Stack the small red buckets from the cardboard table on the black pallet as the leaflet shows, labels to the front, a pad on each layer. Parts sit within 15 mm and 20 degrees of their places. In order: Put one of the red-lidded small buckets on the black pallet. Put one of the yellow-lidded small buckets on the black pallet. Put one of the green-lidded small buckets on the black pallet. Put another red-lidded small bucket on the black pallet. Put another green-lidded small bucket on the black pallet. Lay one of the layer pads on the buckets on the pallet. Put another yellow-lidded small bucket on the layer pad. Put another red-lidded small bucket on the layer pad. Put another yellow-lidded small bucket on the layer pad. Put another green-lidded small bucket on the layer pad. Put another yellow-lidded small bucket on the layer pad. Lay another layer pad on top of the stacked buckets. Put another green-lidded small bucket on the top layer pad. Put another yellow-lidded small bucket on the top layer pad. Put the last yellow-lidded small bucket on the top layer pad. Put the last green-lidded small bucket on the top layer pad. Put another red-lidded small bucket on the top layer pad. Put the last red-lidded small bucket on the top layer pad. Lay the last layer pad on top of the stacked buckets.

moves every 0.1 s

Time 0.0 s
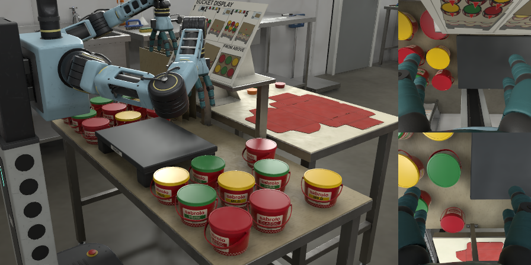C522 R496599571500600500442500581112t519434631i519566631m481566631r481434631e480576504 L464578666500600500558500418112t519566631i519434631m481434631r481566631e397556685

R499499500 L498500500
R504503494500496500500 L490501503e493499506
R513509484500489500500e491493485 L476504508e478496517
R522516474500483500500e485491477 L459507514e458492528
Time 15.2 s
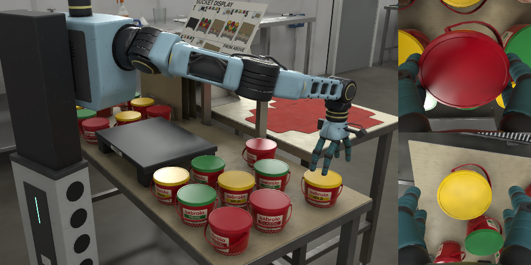C522 R596635527500600500427500431112t519434631i519566631m481566631r481434631e533562487 L404626702500600501415501447107t520560632i519437632m481437632r481560632e353565645

L533468459499505500500e496492500
L541485448499505500500e500498500
L545494443499505500500e505502501
L545498441499505499500e511504503
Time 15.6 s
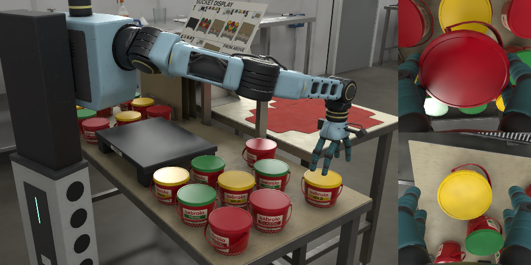C522 R596635527500600499427500431112t519434631i519566631m481566631r481434631e533562487 L417621687500600501413500452107t520560632i519437632m481437632r481560632e352563645

L546500440499505499500e514507503
L545501440499505499500e519508504
L546501440499505500500e526510505
L546500441499505500500e531510505
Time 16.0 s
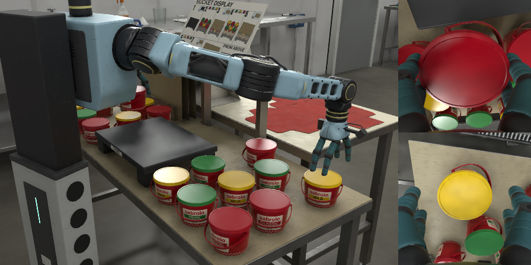C522 R596635527500600499427500431112t519434631i519566631m481566631r481434631e533562487 L432622668500600501410500456107t520560632i519437632m481437632r481560632e357566646

L546500441499506500500i501565495m501565495r501438495
L545500441500506499500i501565495m501565495r501438495
L545500442500505499500t498460502i501565495m501565495r501438495
L544500442500505499500i501565495m501565495r501438495
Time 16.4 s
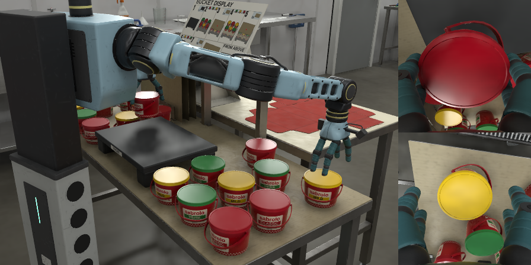C522 R596635527500600499427500431112t519434631i519566631m481566631r481434631e533562487 L448623649500600501408500462107t520560632i519437632m481437632r481560632e369570647

L545500442499505499500i501565495m501565495r501438495
L545500442499505499500i502565495m502565495r502438495
L544500443500505500500i502565495m502565495r502438495e553507490
L540500448500505500500i502565495m502565495r502438495e550505488
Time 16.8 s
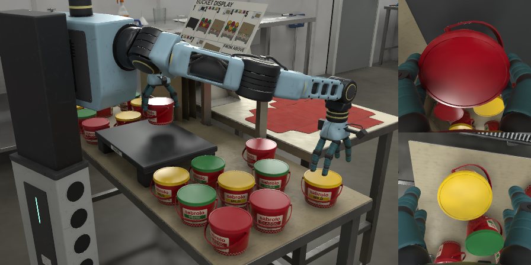C522 R596635527500600499427500431112t519434631i519566631m481566631r481434631e533562487 L463624630500600500406500467107t520560632i519437632m481437632r481560632e386574645

L533500455500504499500i502565495m502565495r502438495e543503487
L521499470500503499500i502565495m502565495r502438495e528502490
L510498484i502565495m502565495r502438495e514500495
Li502565495m502565495r502438495
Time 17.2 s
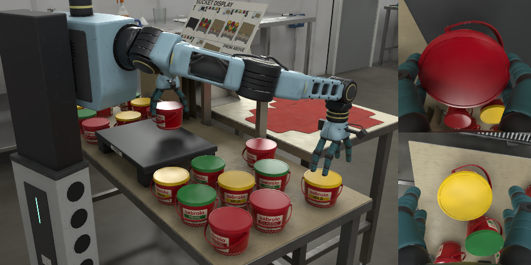C522 R596635527500600500427500431112t519434631i519566631m481566631r481434631e533562487 L471624620500600501405500470107t520560632i519437632m481437632r481560632e397575642

Li502565495m502565495r502438495
Lt498460502i502565495m502565495r502438495
Li502565495m502565495r502438495
R495505503 L499502500i502565495m502565495r502438495
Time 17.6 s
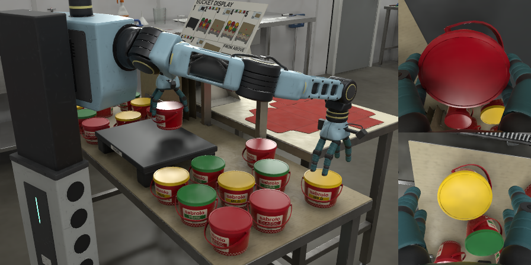C522 R596635527500600500427500431112t519434631i519566631m481566631r481434631e533562487 L471624620500600501405500470107t519560632i519437632m481437632r481560632e397574642

R489517509501500500500 L498509501499500500500i502565495m502565495r502438495
R486529512 L498515501i502565495m502565495r502438495
R488539510 L498517501i502565495m502565495r502438495
R492539506 L498516500i502565495m502565495r502438495
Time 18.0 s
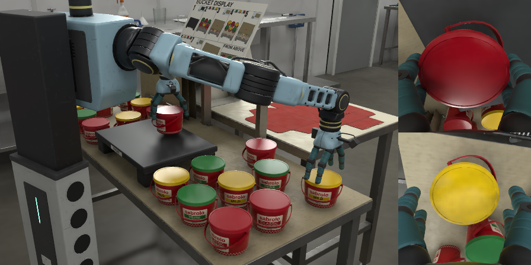C522 R593645530500600500427500431112t519434631i519566631m481566631r481434631e532565488 L471629621500600500405500470107t519560632i519437632m481437632r481560632e397576641

R496534502 L498513500i502565495m502565495r502438495
R497524500 L499509499i502566495m502565495r502438495
Li502566495m502565495r502438495
Li502566495m502565495r502438495
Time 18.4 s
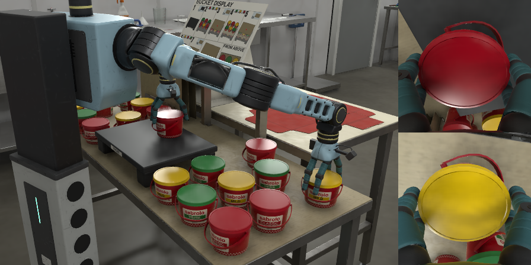C522 R592652531500600500427500431112t519433631i519566631m481567631r481433631e532569491 L471632621500600500404500470107t519560632i519437632m481437632r481560632e397578641

Li502566495m503565495r503438495
R499501500 Lt498460502i503566495m503565495r503438495
Li503566495m503565495r503438495
Li503566495m503565495r503438495
Rt500507503i500490504m500489504r500511504 L498501500t499470504i502550502m502550502r502453501
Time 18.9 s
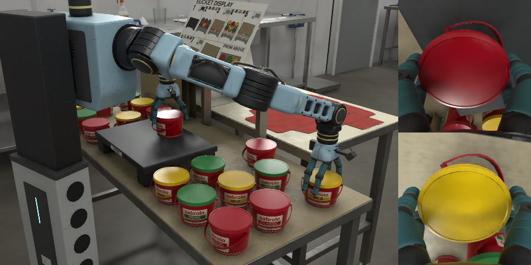C522 R592653531500600501427500431112t519433631i519567631m481567631r481433631e532569491 L471632621500600500405500470107t519560632i519437632m481437632r481560632e397578641

Rt500523505i500464506m500464506r500536506 Lt499490502i501517504m501517504r501484503
Rt500539505i500441501m500441501r500559501 Lt500501500i500499500m500499500r500501500
Rt500544503i500434496m500434496r500566496 L499500500t500502500i500499500r500501500
Ri500435495m500435495 Lm500501501r500500501
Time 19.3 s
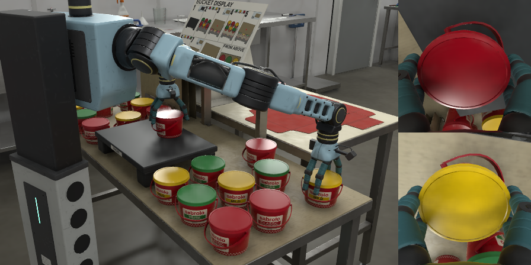C522 R592653531500600500427500432106t520439632i519562632m481562632r481438632e532569491 L471633621500600500404500470112t519564631i519433630m481433631r481564631e396578641

Rt499541502r500564495
R499498499 L499497500t500498501
R499486499 L499484500i500503502m500504502r500497502
R499469500500501500500 L497470502m500505502r500496502
R499448500500502500500 L485460512500499500500t500497502i500504502r500495502
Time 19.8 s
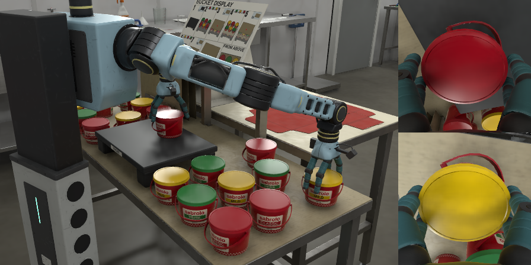C522 R593650531500600500427500432105t520440632i519561632m481562632r481439632e532568490 L471629621500600500405500470112t519563632i519435632m481435632r481564633e396577641

R497432500500504500500 L471461524500497500500t500500501i500501500m500501500r500499500
R497425500500505500500 L457473536500496500500t500502499i500499499m500498499r500502499
R495425502500505500500 L449487544500495500500t500503498i500498499r500504498
R483435507500505500500 L445500547500495500500i500498499e441490510
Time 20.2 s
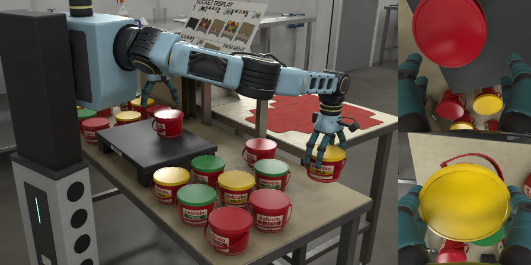C522 R592628531500600500424500435105t520440632i519561632m481562632r481439632e532559484 L460619630501600500406501467112t519564632i519435632m481436632r481563632e384573646

R468447514500505500500 L444508548500495501500
R452465521500505500500 L443511546500495501500t500501500m500499500
R441480526500506501500 L441512544500495501500
R435491529500506501500 L439512541500495500500r500501500
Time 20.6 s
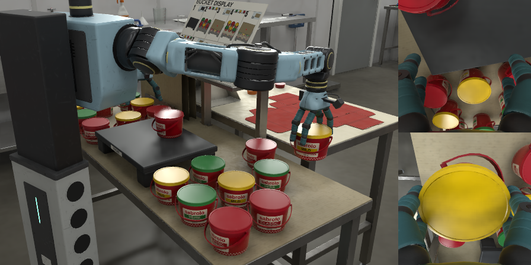C522 R580615537501600500420501440105t520440632i519561632m481562632r481439632e530553478 L442622646501600500408500461112t519566631i519434631m481434631r481565631e364570647

R433496530500506501500 L437513539500496500500
R432498530500505501500 L436513537500495500500
R432498530501505501500t498540502i501436495m501436495r501564495 L435513536500495501500
R432497530501505501500i501436495m501436495r501564495 L435512534501495501500
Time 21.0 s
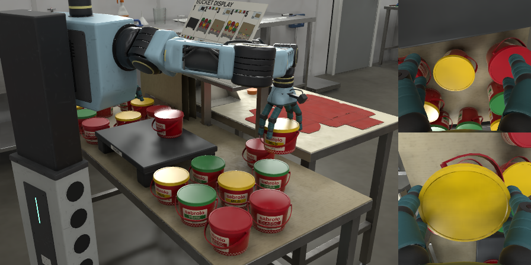C522 R558615547501600500416501445105t520440632i519561632m481562632r481439632e529551476 L421626658501600499410500457112t519566631i519434631m481434632r481566631e346565642

R433497530500505501500i501436495m501436495r501564495 L435512532501495501500
R433497530500505501500i502436495m502436495r502564495 L434512531501495500500
R433498530500505501500i502436495m502436495r502563495 L434512530500495500500
R433498530500505501500t498540502i502436495m502436495r502563495e511522528 L433512530500496500500
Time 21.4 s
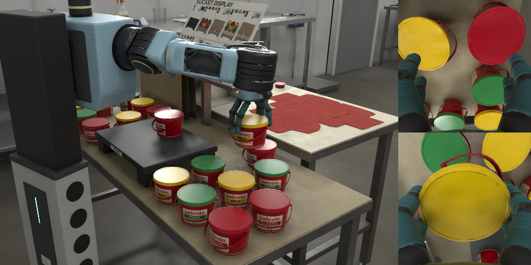C522 R536615556501600500413501450105t520440632i519561632m481562632r481439632e531555480 L400631669501600499412501452112t519566631i519434631m481434632r481566631e332559635

R433498530500505501500i502436495m502436495r502563495e512523535 L434512529500496501500
R433497530500505501500i502436495m502436495r502563495e511527541 L439511525501496501500
R433497530501505501500i502436495m502436495r502563495 L448509521501496501500
R433498530501505501500i502436495m502436495r502563495 L465505513
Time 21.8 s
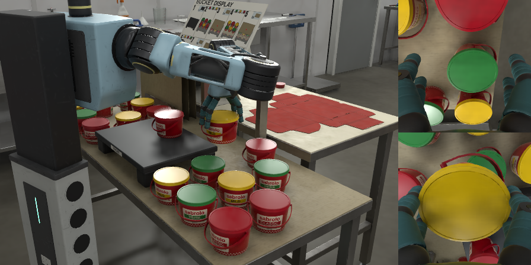C522 R514615566501600499410500456105t520440632i519561632m481562632r481439632e534564493 L380634678500600499415500448112t519566631i519434631m481434632r481566631e326553630

R434498529501505501500i502436495m502436495r502563495
R434498529500505501500i502436495m502436495r502563495 L493500501
R434498529500505501500i502436495m502436495r502563495e494517570
R434498529500505501500i502436495m502436495r502563495e492504572
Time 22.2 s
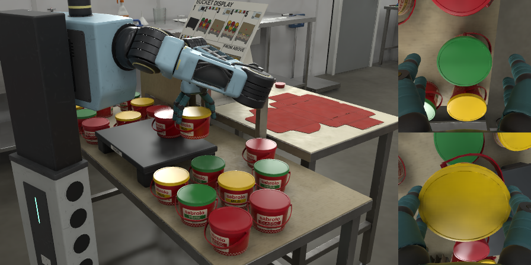C522 R493615576500600500408500461105t520440632i519561632m481562632r481439632e533574514 L375635680500600500415500447112t519566631i519434631m481434632r481566631e325552628

R435497529500505500500i502436495m502436495r502563495e490494572
R435497529501505500500t498540502i502436495m502436495r502563495e483491572
R435498529501505500500i502436495m502436495r502563495e477485572
R435498528501505501500i502436495m502436495r502563495e470489567
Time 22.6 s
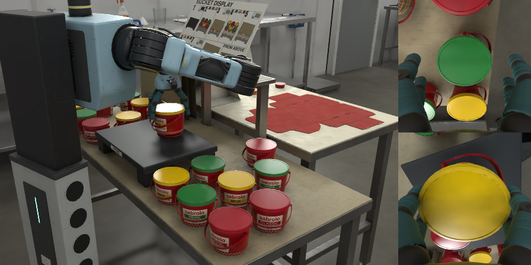C522 R471615587501600500406501467105t519440632i519561632m481562632r481439632e528572538 L375635680500600500415500447112t519566631i519434631m481434632r481566631e325552628

R435499528500506501500i502436495m502436495r502563495e463495562
R436501528500506501500i502436495m502436495r502563495
R438506527501505501500i502436495m502436495r502563495
R451517521501504501500i502436495m502436495r502563495
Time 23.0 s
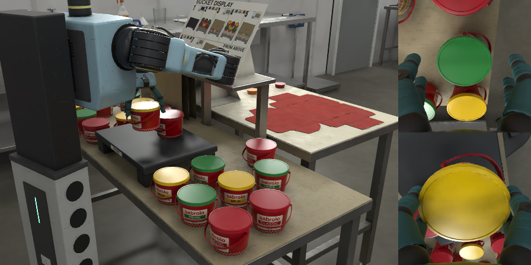C522 R450616596501600499404501473105t519440632i519561632m481562632r481439632e514571558 L375635680500600500415500447112t519566631i519434631m481434632r481566631e325552628

R466525514501504501500i503436495m503436495r503563495
R483522507i503436495m503436495r503563495
R493513502i503436495m503436495r503563495
Ri503436495m503436495r503563495
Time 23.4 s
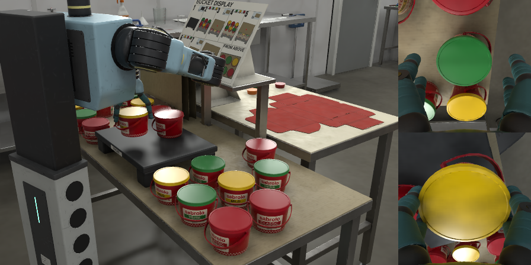C522 R441623600501600499403501477105t519440632i519561632m481562632r481439632e507575563 L375635680500600500415500447112t519566631i519434631m481434632r481566631e325552628

R500500499501500501500i503436495m503436495r503563495
Ri503436495m503436495r503563495
Ri503436495m503436495r503563495
Ri503436495m503436495r503563495
R501498498i503436495m503436495r503563495
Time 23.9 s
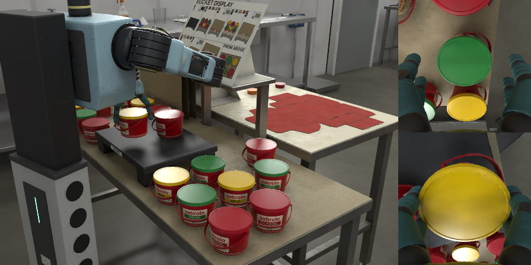C522 R441624600500600500403500477105t519440632i519561632m481562632r481439632e507575562 L375635680500600500415500447112t519566631i519434631m481434632r481566631e325552628

Ri503436495m503436495r503563495 L501499498
R502498498i503436495m503436495r503563495 L502499498
R501498498i503436495m503436495r503563495
Ri503436495m503436495r503563495
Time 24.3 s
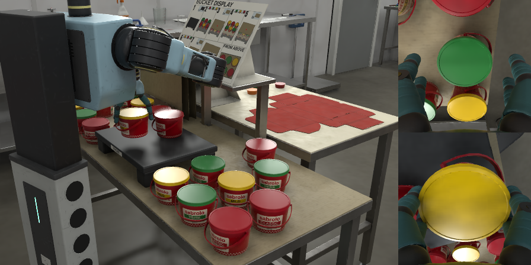C522 R441624600500600500403500477105t519440632i519561632m481562632r481439632e507575562 L375635680500600500415500447112t519566631i519434631m481434632r481566631e325552629

Ri503436495m503436495r503563495
Ri503436495m503436495r503563495
Ri503436495m503436495r503563495
R500502498i503436495m503436495r503563495 L497505502
R501509497t497540502i503436495m503436495r503563495 L493516508
R501516497i503436495m503436495r503563495 L491529511
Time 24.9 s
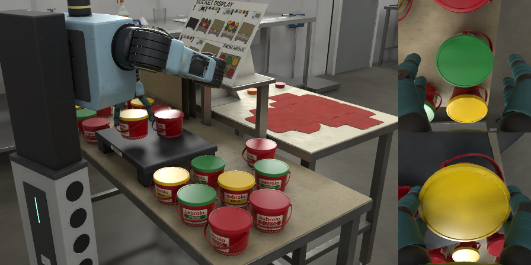C522 R441626600500600500403500477105t519440632i519561632m481562632r481439632e507575562 L374638681500600500415500447112t519566631i519434631m481434632r481566631e325553629

R501519498i503436495m503436495r503563495 L493538509
R500518498i503436495m503436495r503563495 L495539505
R500514498i503436495m503436495r503563495 L498534502
R500509498i503436495m503436495r503563495 L499524499
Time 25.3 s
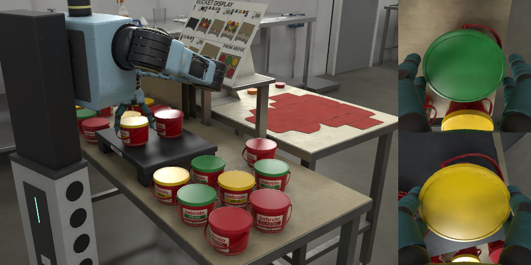C522 R441632600500600500403500477105t519440632i519561632m481562632r481439632e507578561 L372651683500600499415500447112t519566631i519434631m481434632r481566631e329558632

Ri503436495m503436495r503563495
Ri503436495m503436495r503563495
Ri503436495m503436495r503563495 Lm500501500
Ri503436495m503436495r503563495 L500501499t499500500r500499500
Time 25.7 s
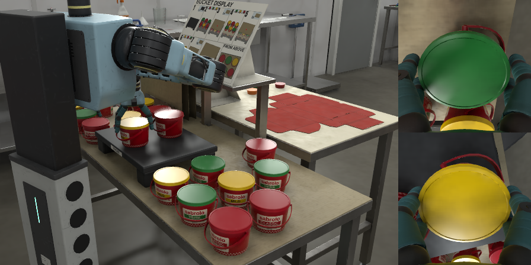C522 R441633599500600500403500477105t518440632i519561632m481562632r481439632e507578560 L372653683500600500415500447112t519566631i519433631m481432631r481567631e329560632

Ri503436495m503436495r503563495
R500501499t499530503i503451501m503451501r503548501 Lt500493502i500511504m500512504r500489503
Rt499510503i501484504m501484504r501516504 Lt500477505i500536506m500536506r500465506
Rt500499500i500501500m500501500r500499500 Lt500461504i500559500m500559501r500442500
Rt500498500m500501500r500498500 Lt500457503i500566496m500566497r500434496
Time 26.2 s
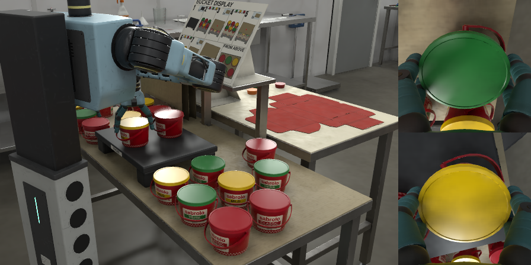C522 R441633599500600500403500477110t519437632i519564632m481564631r481437631e507578560 L373652683500600500415500447108t519562632i519437632m481437632r481562632e329560632

Rr500500501 Li500565495m500565496
Rt500501501 Lt499460502
R501497499 L500498498
R501484499m500497502r500504502 L500485498
R503469498t500503502i500496502 L500469499
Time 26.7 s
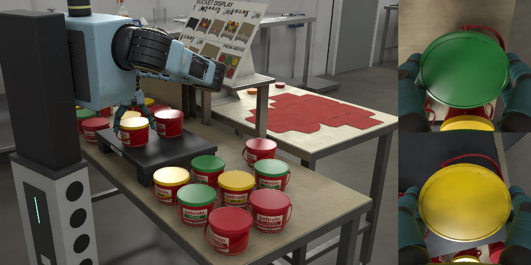C522 R441632600500600500403500477112t519435632i519565631m481566631r481434631e507578561 L372652683500600500415500447106t520560632i519438632m481438632r481561632e329559632

R516457492t499503501m500496502r500504501 L501447499
R531456485500499500500t499500500i500499500m500499500r500501500 L503433497500499500500
R548465478500498500500t500498499i500502499m500502499r500498499 L515429495
R559477474t500497499i500503499 L529435492
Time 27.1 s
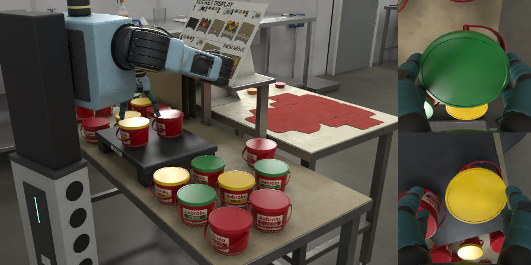C522 R449618596500600500403500476109t518437632i519563632m481563632r481437632e515573557 L373634683500600500416500446106t520560632i519438632m481438632r481561632e325553629

R566489472500498500500t500497499i500503499r500497499 L546451489500499500500
R569496471499498500500t500498499m500502499 L558468486
R569502470499497499500 L567483483e529518524
R569504470 L570492480500499499500e537520527
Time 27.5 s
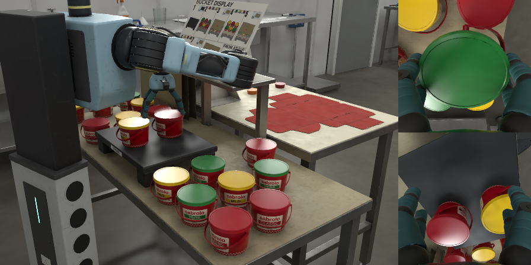C522 R471616588499600501404499474112t518434631i519565632m481566631r481435632e529569538 L390622679500600500416500445106t520560632i519438632m481438632r481561632e330556633

R569507470499498499500 L570497477e540519526
R569508471499498500500 L569499473500499500500
R570509473500498500500 L567500469
R570510476500498499500 L566501466500499499500
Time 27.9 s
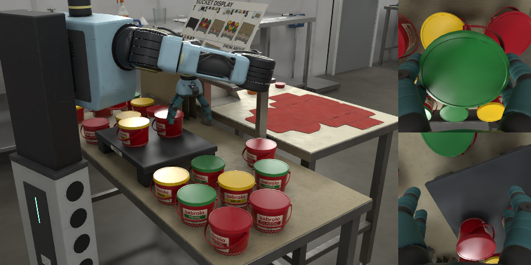C522 R494618579499600500404499471112t518434631i519565631m481566631r481435632e536565515 L413622672499600500417499444106t520560632i519438632m481438632r481561632e343562642

R571511479500498499500 L564501463500499499500
R571512483500498499500 L562501460
R572513489500498499500 L561501459501499499500
R572515495500498499500 L559501458
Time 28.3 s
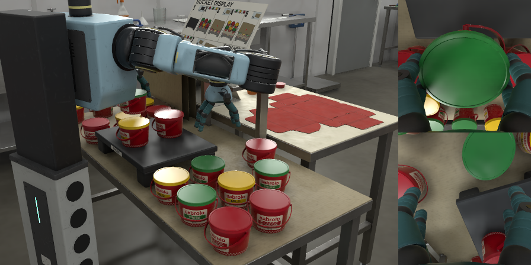C522 R518622574499600500405499469112t518434631i519565631m481566631r481435632e536562499 L435623660500600500418500443106t520560632i519438632m481438632r481561632e359569646

R570517504500498499500 L554500460500499499500e551510504
R568518513500498499500 L545499465
R564520523 L529499476
R560521530500498498500 Lt498460502i501564495m501564496r501436495
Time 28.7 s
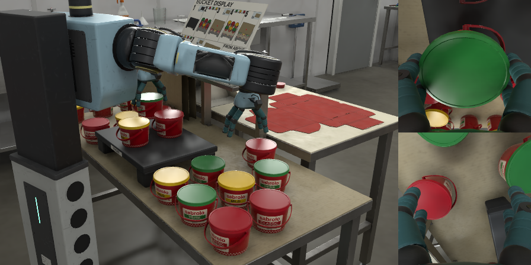C522 R541628577498600499406498466112t518434631i519565631m481566631r481435632e536563501 L451624648500600500418500442106t520560632i519438632m481438632r481561632e374572647

R550520534501498498500 L504498496
R539517534501498498500e499508545
R523510525
R511505514 Li501564495m501564496r501436495
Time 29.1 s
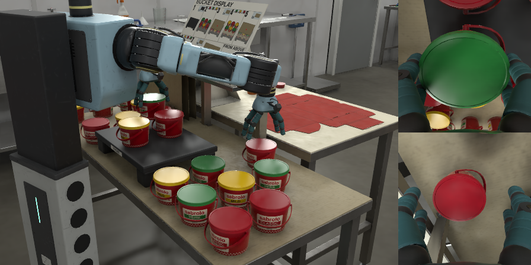C522 R556635588498600499407498464112t518434631i519565631m481566631r481435632e536566515 L452624647500600500418500442106t520560632i519438632m481438632r481561632e375572647

L498498499i501564495m501564496r501436495
Li501564495m501564496r501436495
Li501564495m501564496r501436495
Li501564495m501564496r501436495
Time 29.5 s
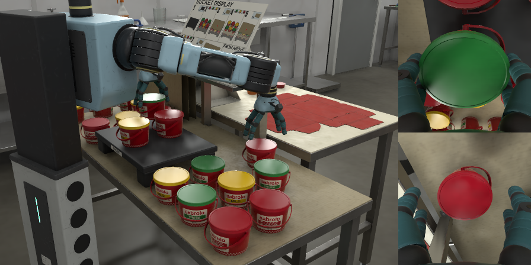C522 R557635589500600500407500464112t518434631i519565631m481566631r481435632e536566516 L452624647500600500418500443106t520560632i519438632m481438632r481561632e375572647

Li501564495m501564496r501436495
Li501564495m501564496r501436495
R498499500 L498498500i501564495m502564496r502436495
R497499500 Li502564495m502564496r502436495
Li502564495m502564496r502436495
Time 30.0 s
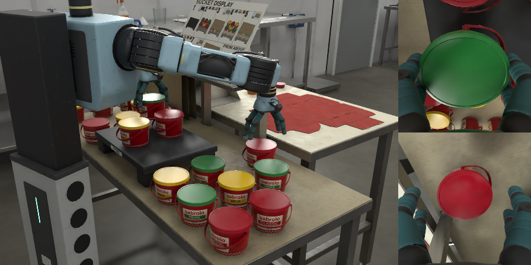C522 R556635589500600500407500464112t518434631i519565631m481566631r481435632e536566516 L452624648500600500418500443106t520560632i519438632m481438632r481561632e375572647

R498499500 Li502564495m502564496r502436495
Li502564495m502564496r502436495
Li502564495m502564496r502436495
Li502564495m502564496r502436495
R498505503 L499502499i502564495m502564496r502436495
R495517510 L499508499i502564495m502564496r502436495
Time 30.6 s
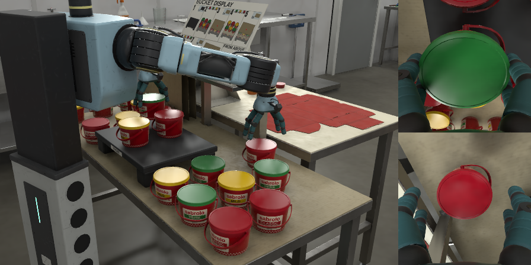C522 R556635590500600500407500464112t518434631i519565631m481566631r481435632e536566517 L452624648500600500418500442106t520560632i519438632m481438632r481561632e375572647

R494530513 L499514499501500501500i502564495m502564496r502436495
R495539512 L499517499i502564495m502564496r502436495
R497539507500500499500 L499516499i502564495m502564496r502436495
R498534502 L499513499i502564495m502564496r502436495
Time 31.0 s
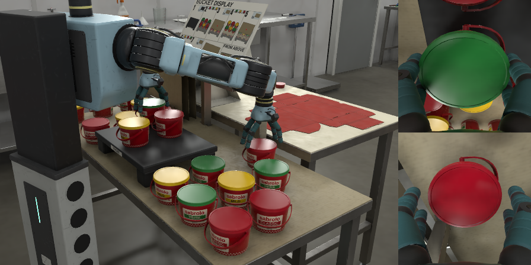C522 R555647594499600500407499464112t518434631i519565631m481566631r481435632e534571523 L452630648499600500418500442106t520560632i519438632m481438632r481561632e375574646

R498523499 L499508498i502564496m502564496r502436495
R498512499 Li502564496m502564496r502436495
R499505499 Li502564496m502564496r502436495
Li502564496m502564496r502436495
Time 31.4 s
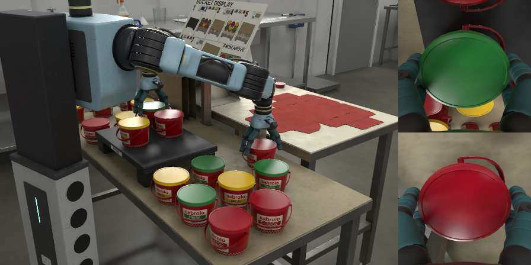C522 R554652594500600500407500464112t518433631i519566631m481567631r481433631e532573524 L452632647500600501418500443106t520560632i519438632m481438632r481561632e375575646

Lt498460502i502564496m502564496r502436495
Rm500499501r500501500 Li502564496m502564496r502436495
Rt500507502i500489503m500489503r500511503 L500500500t498470503i502549501m502549501r502451500
Rt500524505i500464506m500464506r500536506 Lt499490503i501516504m501516504r501484504
Rt500539505i500441501m500440501r500558501 Lt500501500i500499500m500499500r500501500
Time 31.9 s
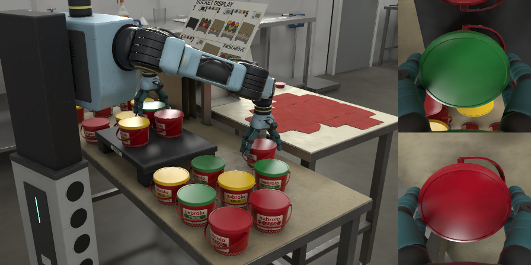C522 R554653594500600500407500464111t518437631i519564632m481564632r481436632e532573524 L452632647500600501418500443107t519561632i519437632m481437632r481561632e375575646

Rt500543503i500434496m500434496r500566496 Lt500502500i500499500r500501500
Rt500542502 Lm500501501
Rm500436495r500564495 Lt500499501i500502501
R499499498 L499497499r500498501
R496488495 L499486499t500497501
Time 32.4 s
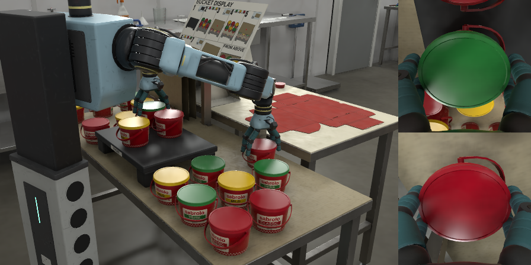C522 R555652594500600500406500465106t520440632i519562632m481562632r481439632e532573524 L452632647500600501418500443112t520565631i519434631m481433631r481565631e375575646

R493474491 L497473499500499500500i500504502m500504502r500497502
R486458482500499500500 L485462500500494500500t500497502m500504502
R478448473500498500500 L469461501500489500500t500500501i500501500m500501500r500499500
R470447465500497500500 L452473504500484500500t500502499i500498499m500499499r500502499
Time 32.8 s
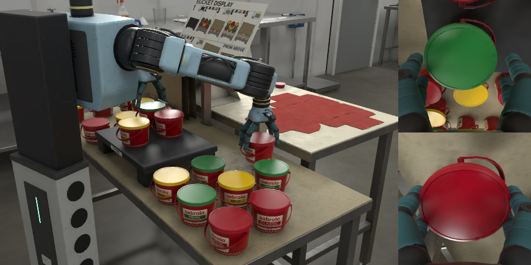C522 R551643589500600500407500464105t520440632i519562632m481562632r481439632e535569516 L448623648500600501421500438109t520562633i519437632m481437633r481562633e371572647

R465450461 L440488506499481500500t499503499m500498499
R461454461500497501500 L434501507499480500500t499503498m500498499r500503499e438484490
R456458464 L432509507499479501500
R448465470499497501500 L432513506500479501500
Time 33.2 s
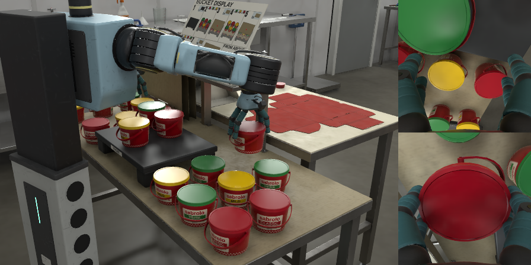C522 R539628577501600501408501461105t520440632i519562632m481562632r481439632e536562500 L429620650501600501436501423112t519565631i519435631m481435631r481565632e352567644

R441472478499497501500 L433517506500479501500t500501500i500499500m500499500
R436481490499497501500 L435520506500479501500
R433489499499497501500t498540502i501436495m501436495r501563495 L438524506499480500500
R431496506499497501500i501436495m501436495r501563495 L448528505499482500500
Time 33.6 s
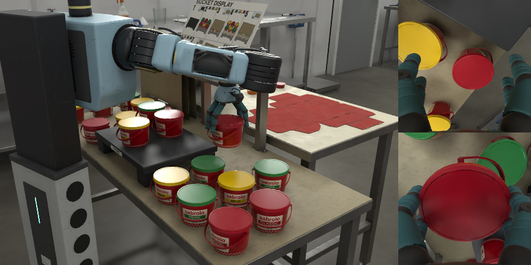C522 R520621572501600501409501458105t520440632i519562632m481562632r481439632e536560497 L407627652500600501457501410112t519566631i519434631m481434631r481565632e333560636

R431500508499497501500i501436495m501436495r501563495 L461529503500484500500
R431501506500497501500i502436495m502436495r502563495e500514539 L477522501
R431502504500497501500i502436495m502436495r502563495e499514541 L488512500500494501500
R431501501500497501500t498540502i502436495m502436495r502563495e496515544
